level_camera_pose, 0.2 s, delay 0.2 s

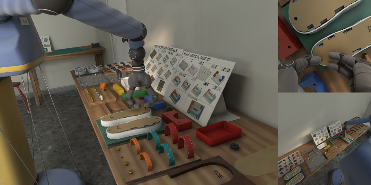R -24 436 1078, 1 100 0, -98 1 22, 18, tips 0 -21 158, 15 20 160, -15 19 160. Base. Camera 474, -3 32 95, 100 9 0
R494609520501600500402501522018t500500500i500500500m500500500 B500500500

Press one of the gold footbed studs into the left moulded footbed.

R492610522500600500402500522018t500500501m500501500
